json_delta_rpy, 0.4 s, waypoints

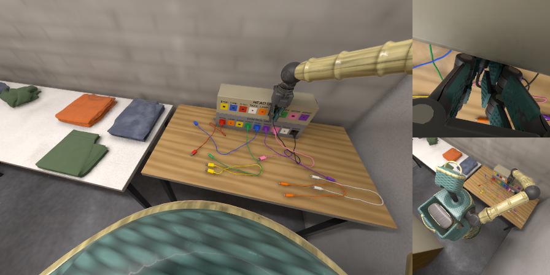R 802 -141 181, 0 0 -100, 7 -100 0, 12. Base. Camera 123 22 702, 63 19 -76, 30 -96 0

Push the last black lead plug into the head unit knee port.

{"arm": {"position": {"x": 14.8, "y": 1.2, "z": -0.2}, "rotation": {"roll": 0.1, "pitch": -0.6, "yaw": 0.0}, "grip": 0.00}, "base": {"forward": -0.1, "left": 0.0, "turn_left": 0.0}}
